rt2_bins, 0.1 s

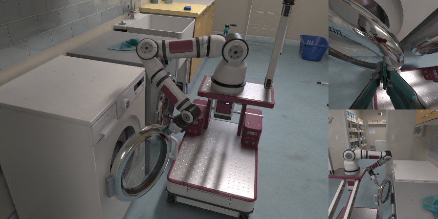R 439 -264 612, -33 -55 -77, -94 12 31, 0. Camera 1566 39 1435, -83 -23 -51, -29 96 4

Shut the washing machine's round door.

0 116 115 123 123 129 130 255
